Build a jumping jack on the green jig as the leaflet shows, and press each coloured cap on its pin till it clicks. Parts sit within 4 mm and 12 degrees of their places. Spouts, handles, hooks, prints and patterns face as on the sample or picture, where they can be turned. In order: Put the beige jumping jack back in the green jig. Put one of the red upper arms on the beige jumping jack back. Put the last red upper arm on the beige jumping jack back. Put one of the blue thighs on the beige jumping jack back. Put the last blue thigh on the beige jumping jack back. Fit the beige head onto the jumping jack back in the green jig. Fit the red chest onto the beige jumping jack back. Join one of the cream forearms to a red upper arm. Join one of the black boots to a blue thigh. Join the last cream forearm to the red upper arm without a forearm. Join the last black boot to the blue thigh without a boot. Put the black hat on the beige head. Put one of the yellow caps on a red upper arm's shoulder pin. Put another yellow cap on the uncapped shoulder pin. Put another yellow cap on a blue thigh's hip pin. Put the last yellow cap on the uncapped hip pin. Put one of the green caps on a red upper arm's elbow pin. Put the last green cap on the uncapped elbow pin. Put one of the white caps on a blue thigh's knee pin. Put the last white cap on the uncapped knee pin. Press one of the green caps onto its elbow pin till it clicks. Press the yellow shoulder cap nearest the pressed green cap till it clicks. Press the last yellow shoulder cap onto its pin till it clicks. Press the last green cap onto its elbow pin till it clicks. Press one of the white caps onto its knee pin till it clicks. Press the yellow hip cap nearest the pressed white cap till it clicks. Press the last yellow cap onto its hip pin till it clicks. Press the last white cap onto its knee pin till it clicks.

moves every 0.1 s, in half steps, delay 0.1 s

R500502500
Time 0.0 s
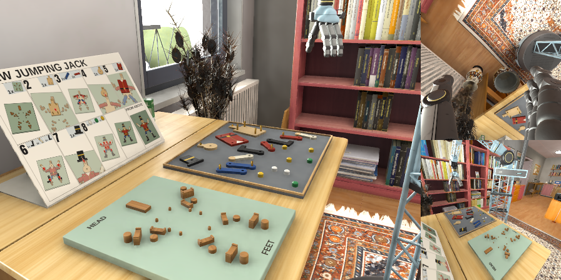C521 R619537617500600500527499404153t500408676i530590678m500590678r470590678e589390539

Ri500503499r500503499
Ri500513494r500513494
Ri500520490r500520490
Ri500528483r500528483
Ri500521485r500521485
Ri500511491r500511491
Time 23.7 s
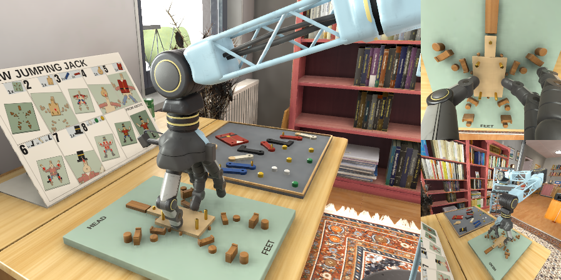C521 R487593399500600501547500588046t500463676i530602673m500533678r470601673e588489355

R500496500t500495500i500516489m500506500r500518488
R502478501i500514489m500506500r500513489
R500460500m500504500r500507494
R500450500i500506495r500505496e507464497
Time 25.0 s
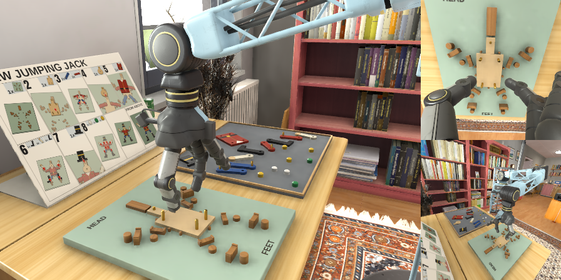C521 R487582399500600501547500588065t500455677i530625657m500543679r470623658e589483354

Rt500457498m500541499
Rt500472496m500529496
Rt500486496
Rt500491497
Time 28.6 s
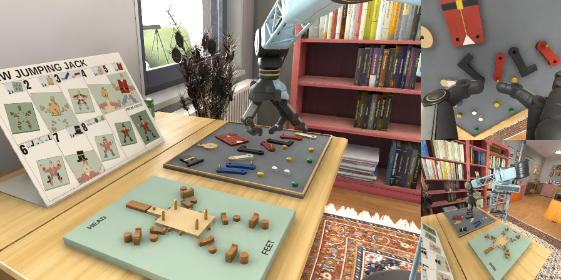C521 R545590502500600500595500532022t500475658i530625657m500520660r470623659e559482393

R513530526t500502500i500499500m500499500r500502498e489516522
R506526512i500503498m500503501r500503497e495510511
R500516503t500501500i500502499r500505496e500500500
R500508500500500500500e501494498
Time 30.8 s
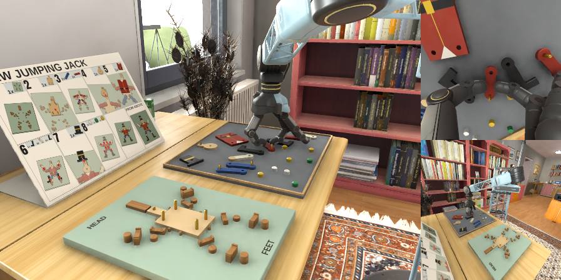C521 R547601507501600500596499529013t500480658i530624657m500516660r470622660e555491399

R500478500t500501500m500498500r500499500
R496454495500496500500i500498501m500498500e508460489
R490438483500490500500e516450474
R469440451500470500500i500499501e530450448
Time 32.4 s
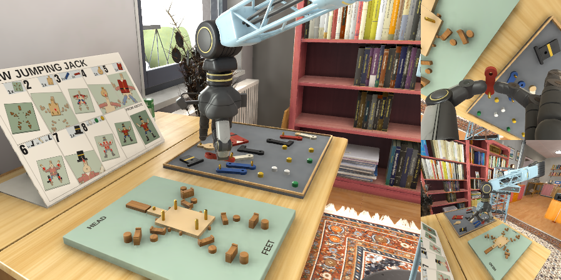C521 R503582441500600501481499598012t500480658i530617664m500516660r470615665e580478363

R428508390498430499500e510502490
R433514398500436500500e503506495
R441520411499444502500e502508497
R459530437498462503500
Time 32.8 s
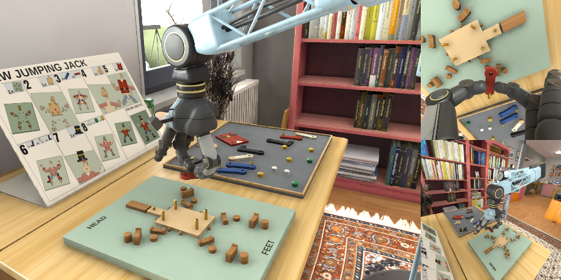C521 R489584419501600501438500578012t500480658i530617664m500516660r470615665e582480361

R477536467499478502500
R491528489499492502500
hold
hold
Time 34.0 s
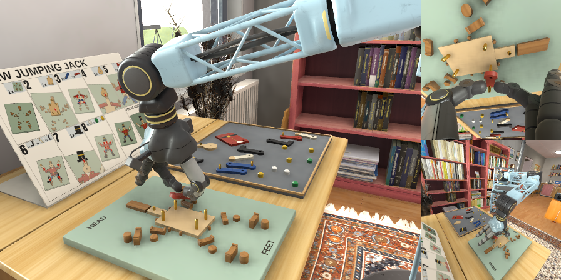C521 R484591413517597519427500568012t500480658i530617664m500515660r470615665e578494364

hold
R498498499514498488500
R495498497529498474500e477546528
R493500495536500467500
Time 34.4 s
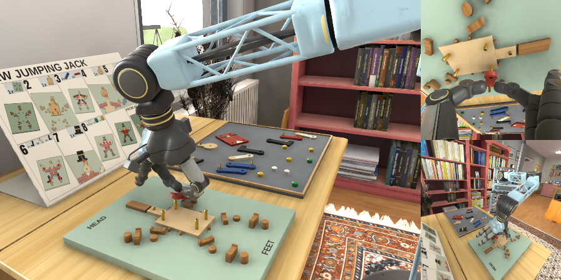C521 R484590412522595524426500568012t500480658i530617664m500515660r470615665e577496364

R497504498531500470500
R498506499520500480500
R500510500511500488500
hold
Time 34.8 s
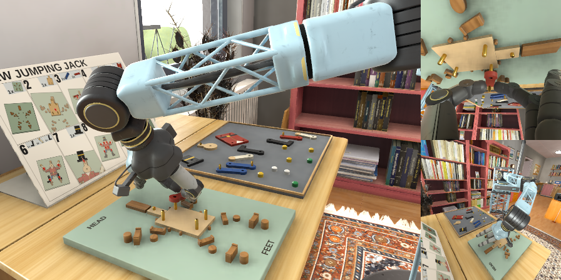C521 R483590412538583541426500568012t500480658i530617664m500515660r470615665e570507373

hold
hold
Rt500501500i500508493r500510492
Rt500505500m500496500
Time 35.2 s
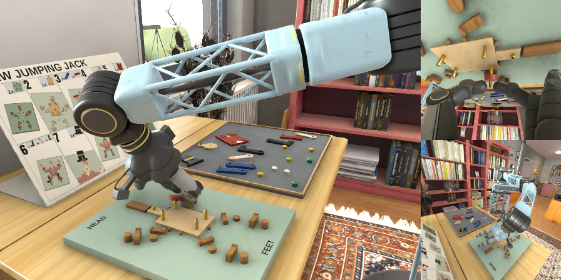C521 R484590412539582542426500568010t500481658i530617664m500514660r470615665e569508375

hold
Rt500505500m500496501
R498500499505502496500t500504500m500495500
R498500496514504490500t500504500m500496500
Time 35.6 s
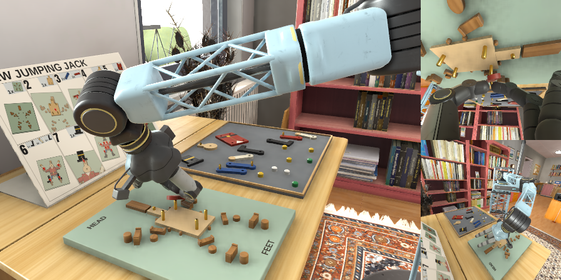C521 R484590412539582542426500568002t500486658i530623659m500510660r470623659e569508375

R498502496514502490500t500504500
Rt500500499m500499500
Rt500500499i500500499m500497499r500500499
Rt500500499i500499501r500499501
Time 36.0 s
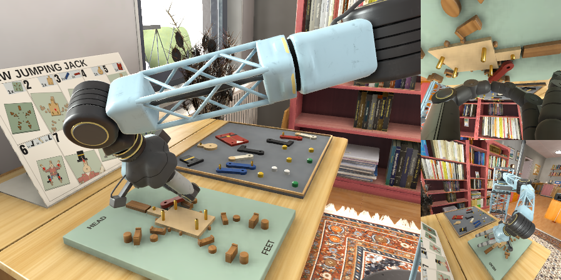C521 R483590412543577547427499569000t500488658i530623659m500508661r470623659e566512380

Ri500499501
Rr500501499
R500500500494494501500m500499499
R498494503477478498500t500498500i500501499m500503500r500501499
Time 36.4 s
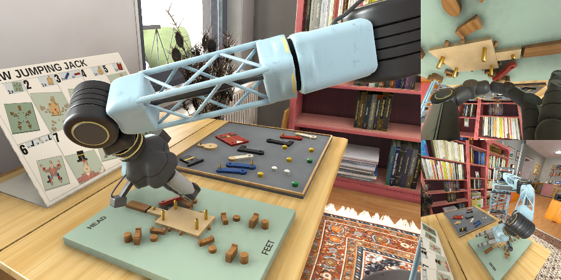C521 R483590412543577547427499568000t500487658i530621660m500507660r470621660e566512380

R498486506460460498500t500492501i500503497m500510500r500503497
R497482510451450500500t500490501i500504497m500513500r500503497
R497484510450444504500t500492500i500505496r500503497
R496486509452442505500i500503497e529412466
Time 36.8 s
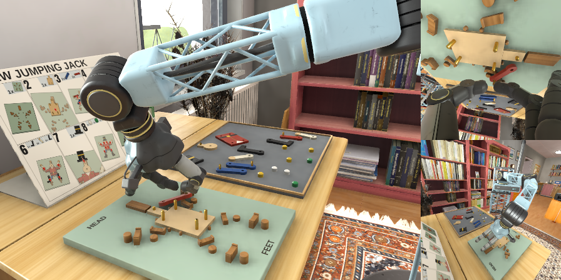C521 R483588413532588534411516543014t500480659i530622659m500517660r470623658e570501373

R497486508455440508500e521418478
R496488509460440508500i500501499
R496490509463438508500i500504497
R496494509465436507500e497422518
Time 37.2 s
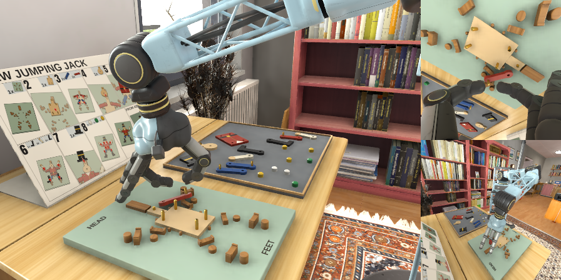C521 R482585414517597515402518497021t500477658i530622659m500521660r470625657e574485369

R496498509469432505500i500502498e493434524
R496502509470430504500e486442534
R494504508470428504500e478446545
R493508510472426502500e474458550
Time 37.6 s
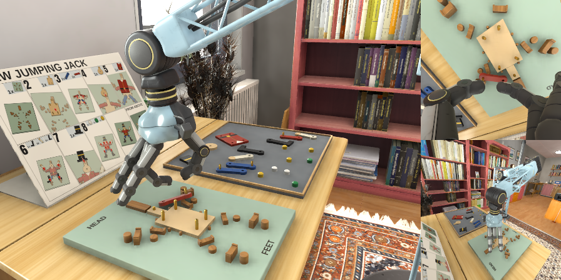C521 R481585415511599499415509448021t500477658i530625656m500521660r470625657e572473374

R493512510473424500500e471472555
R493514507473422500500e467478560
R494516508472420502500e465484563
R493516507470422504500e467492560
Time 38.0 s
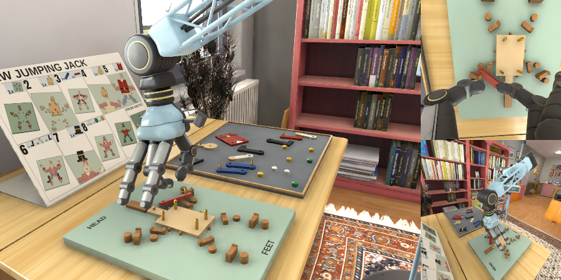C521 R479587416514598486455494411021t500477658i530625656m500521660r470625657e566468385

R493518507469422505500
R493518507468424507500
R493514510470430508500e475498559
R494512508471438509500e480502549
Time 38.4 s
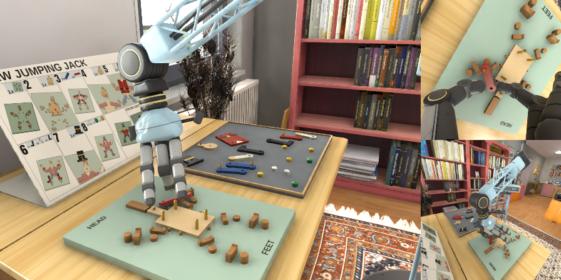C521 R478590418521595475508473404021t500477658i530625656m500521660r470625657e558468398

R498510503483460507500
R499506502492484504500
hold
hold
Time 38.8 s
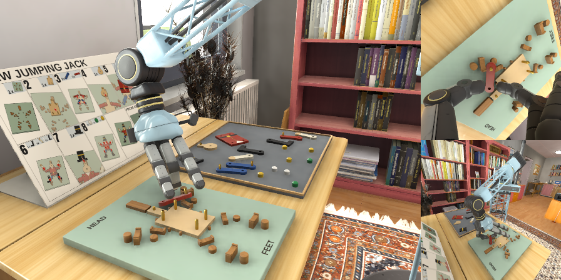C521 R478591418524593471532464412021t500477658i530625656m500521660r470625657e555470405

R504514498501502498500
R508526496
R509530494501502498500
R505524493
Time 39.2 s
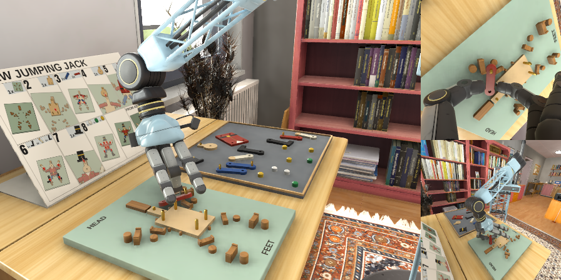C521 R479594418524592471531464412021t500477658i530625656m500521660r470625657e555471405

R503514495
hold
hold
hold
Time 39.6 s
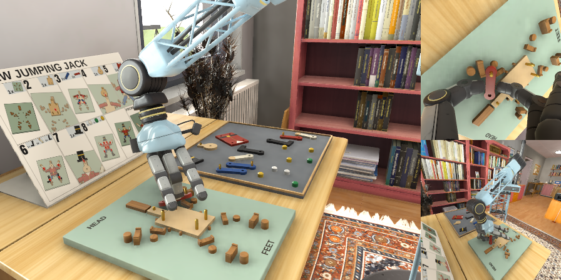C521 R479597417524593471530464412021t500477658i530625656m500521660r470625657e555473404

Rt500502500m500498500
Rt500505500m500495500
Rt500505500m500495500
Rt500504500m500495500
Rt500504500m500495500
Rt500499500i500499501m500498499r500499501
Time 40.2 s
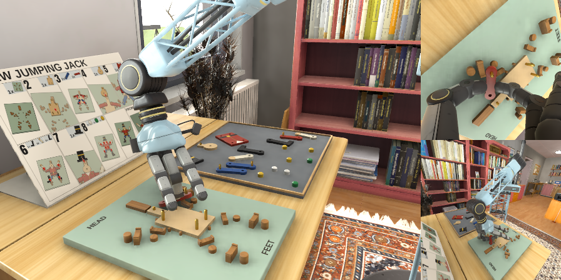C521 R479597417524593471530464412013t500481658i530625656m500517661r470625657e555473404

Rt500499499i500496503m500498498r500497503
Ri500495504r500495504
Ri500495504r500495505
Rt500501499i500497503r500496503
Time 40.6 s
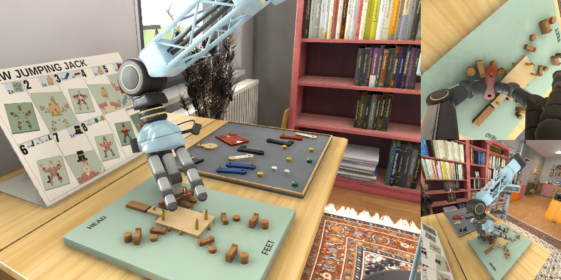C521 R479597417524593471530464412013t500480658i530621659m500516660r470622659e555473404

Ri500497502r500497502
R499500502i500498502
R498492503m500498500
R497480505
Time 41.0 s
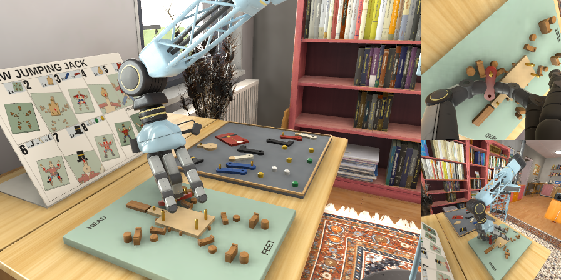C521 R479596417524593471530464412013t500480658i530618662m500516660r470618662e555473404

R500468503502494504500
R505462496506484512500i500500499r500500501e528448464
R519474484516466526500i500501499e550438423
R527492475526450536500i500499500
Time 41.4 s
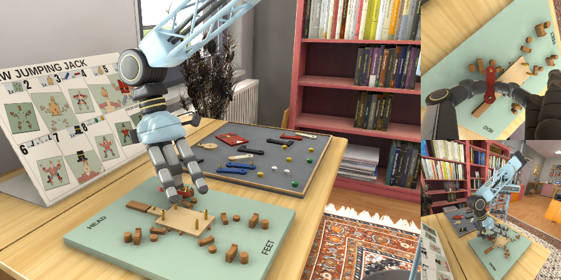C521 R479591418522594474536467413012t500480658i530617663m500516661r470618662e557467402

R533504472532446538500r500501499
R529504476531450532500
R518504486522466521500e558470433
Re529488466
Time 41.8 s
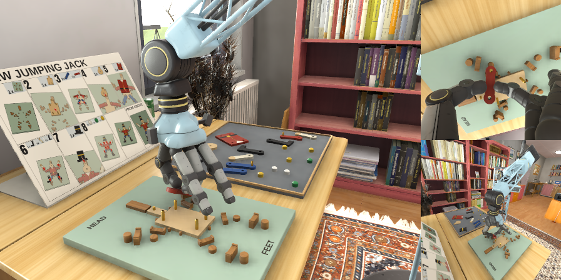C521 R484590413504600496569494427012t500480658i530616663m500516661r470617663e571457382

hold
hold
hold
hold
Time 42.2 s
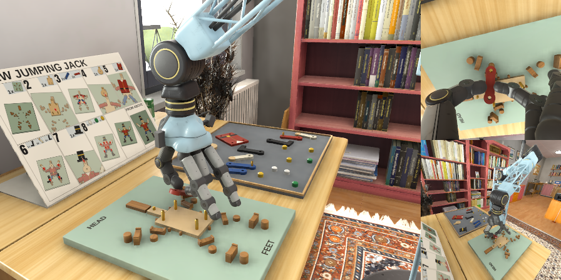C521 R485590413501600501573500432012t500480658i530616663m500516661r470617664e574456378

hold
R500502500
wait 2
R500502497510500490500
R498502496518500481500
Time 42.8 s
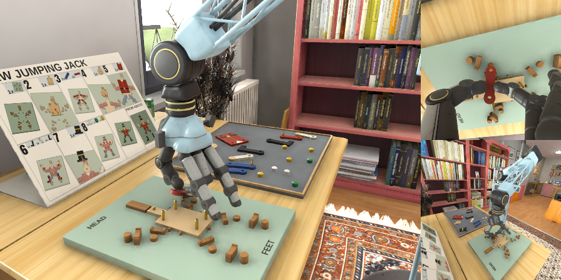C521 R485590412501600501573500432012t500480658i530616663m500516661r470617664e574456378

R496504495522498476500
R497504498520498480500
R499502502512500486500
hold
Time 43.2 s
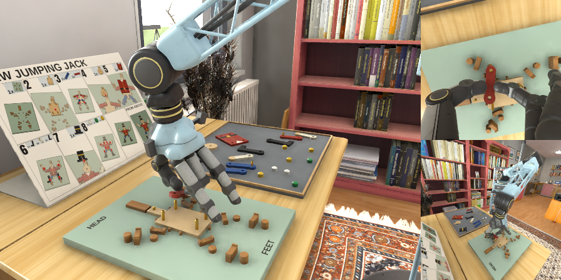C521 R485590412514598514574499432012t500480658i530616663m500516661r470617664e572467376

hold
hold
hold
hold
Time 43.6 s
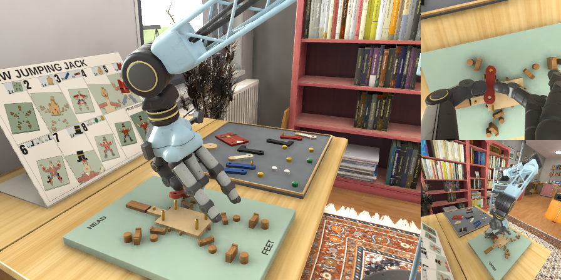C521 R485590412517597516573498432012t500480658i530616663m500516661r470617664e572469376

R499502502
hold
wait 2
R500502500507500493500e503516492
R498504499514500488500
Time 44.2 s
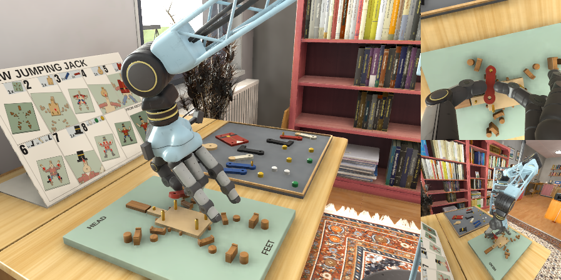C521 R485590412517597516573498432012t500480658i530616663m500516661r470617664e572469376

R497506498520498482500
R498504499521498481500
R500504500517500483500
R498504499514500488500
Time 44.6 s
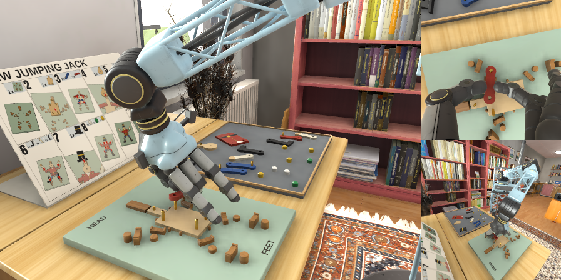C521 R485590412527592527574498433012t500480658i530616663m500516661r470617664e570479375

R500504500507500493500
hold
hold
hold
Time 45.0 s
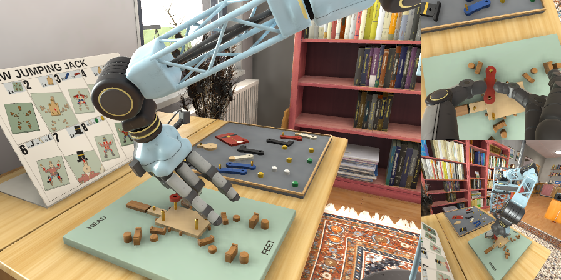C521 R485590412532589533574498432012t500480658i530616663m500516661r470617664e568484377

R500508500
R500512500501500498500
hold
hold
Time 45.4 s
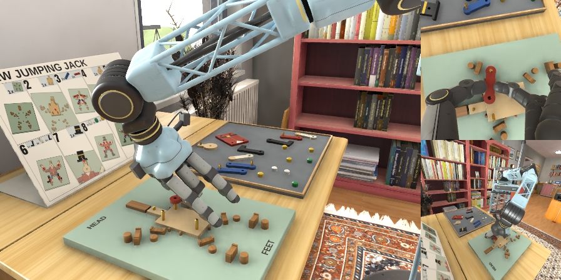C521 R485591412533588533574498432012t500480658i530616663m500516661r470617664e568485377

hold
hold
hold
R498512499498500499500
R499522502496500495500
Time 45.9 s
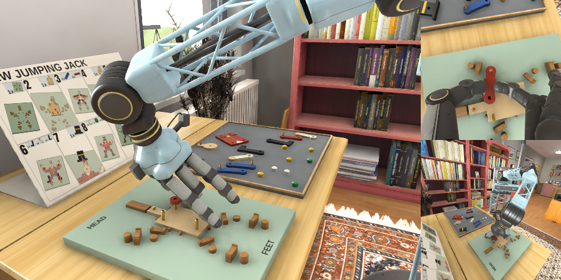C521 R485591412533588533574498432012t500480658i530616663m500516661r470617664e567485377

R499526502
R499522502
R500514500498500499500
hold
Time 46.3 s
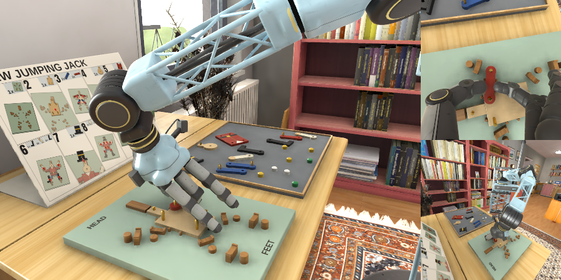C521 R485595412535588532574495432012t500480658i530616663m500516661r470617664e565488380

hold
hold
Rt500501500i500501500r500502499
R500504500t500501500i500501500m500499500r500501499
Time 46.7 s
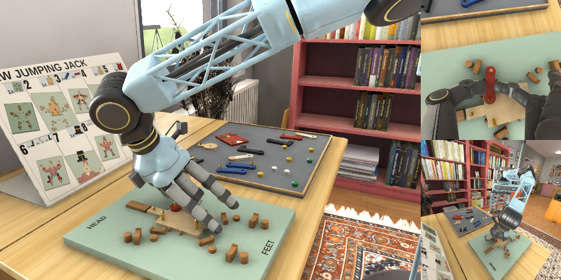C521 R485596412536588531574494433012t500480658i530616663m500516661r470617664e565489380

Rt500499500i500499500m500501500r500499500
Rr500500501
Rt500498500m500502500r500498502
Rt500498500i500501499m500503500r500498502
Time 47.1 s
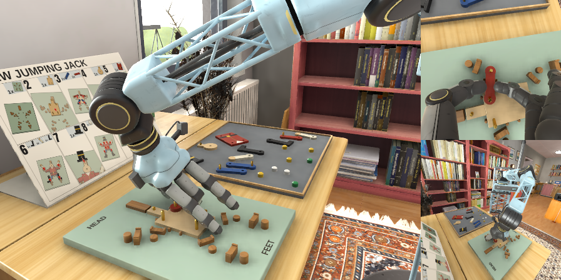C521 R485596412536588531574494433013t500480658i530616664m500516661r470617664e565489380

Rt500495500i500505497m500506500r500504497
Rt500497500r500504497
Ri500504497r500506495
R500500500t500502500i500503498m500498500r500504496e505494493
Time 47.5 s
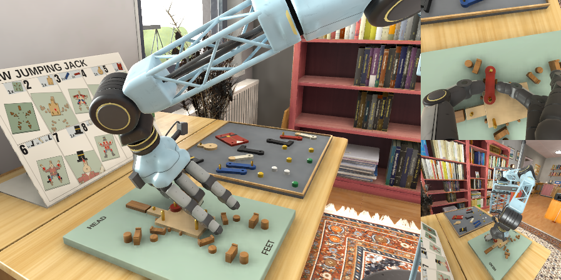C521 R485596412536588531574494433022t500476658i530620661m500521661r470619662e565489380

R502480504502502501500i500503497r500504497e510476490
R509456511500504503500m500498499e514454483
R525444537500510507500i500500499r500504497
R547450565502516511500t500501500
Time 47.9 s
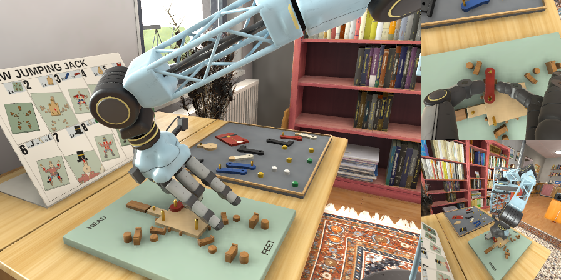C521 R485592413535588531573495432019t500478658i530621660m500520661r470622659e566486379

R566464586502524514500i500503497e537410472
R577478602503528517500i500503497e535418478
R585490612502530518500i500506495e528428488
R587498616502532518500e522430501
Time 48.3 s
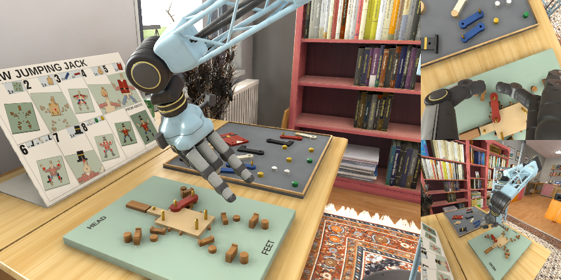C521 R497584429531591527562502421018t500478658i530618663m500520660r470624658e573470374

R589500617500532517500i500508493e514434512
R587502619500534517500i500503497e504442522
R587504619500534517500e497446532
R589506617500534517500e491446543
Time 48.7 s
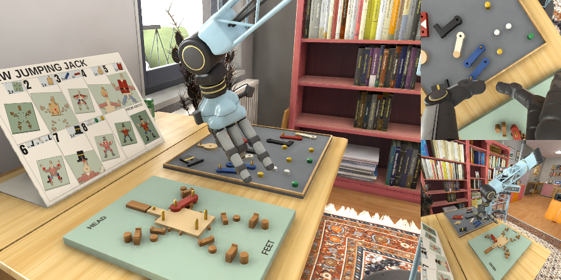C521 R515584453523595520542509409018t500478658i530625657m500520660r470624658e575458376

R589508617498534516500e484446557
R589508617497534515500e477450570
R587508619497534515500e472454581
R587510619498534513500e470456594
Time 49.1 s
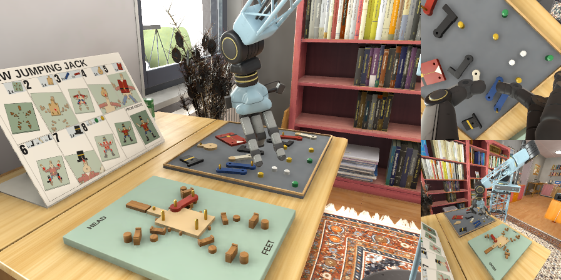C521 R533585476516598514517511402018t500478658i530624657m500520660r470624658e571449388

R589510617496534512500e468458607
R589510617494534513500e468464617
R585510615494532513500e471470624
R582514610495532511500e476476627
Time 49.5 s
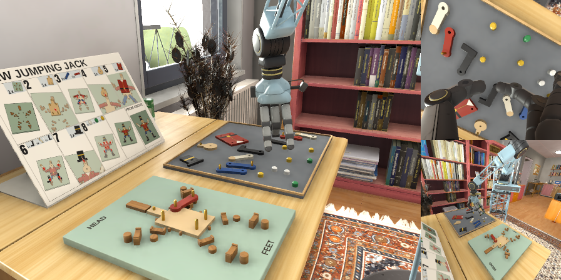C521 R551587500509599507492508401018t500478658i530624657m500520660r470624658e563442410

R565516588496526509500e489468622
R546514560495518507500e507450618
R530512541498512503500e524434615
R527512534498512503500e532432616
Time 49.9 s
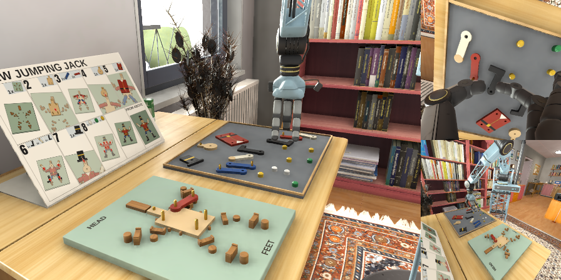C521 R565589517503600502473503404018t500478658i530624657m500520660r470624658e559437437

R526514536498510503500e538440615
R525524530498508503500e539452614
R518532523499506502500e538464608
R510526514499504502500e529474572
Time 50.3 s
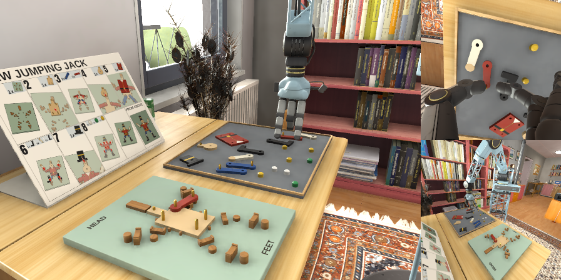C521 R570592524501600501467501406018t500478658i530624657m500520660r470624658e565427462

Re517482527
hold
hold
R500516497e509490511
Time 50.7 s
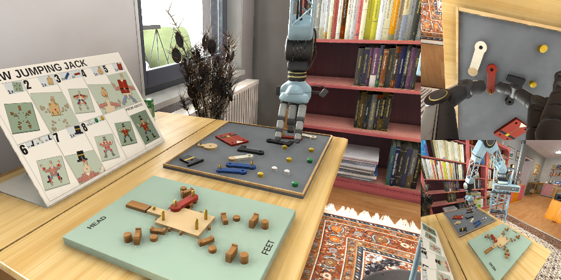C521 R571595526500600500465500406018t500478658i530624657m500520660r470624658e568425472

R500530497e514492535
R500534497e516494543
R500528500e515492538
R500516500e512490521
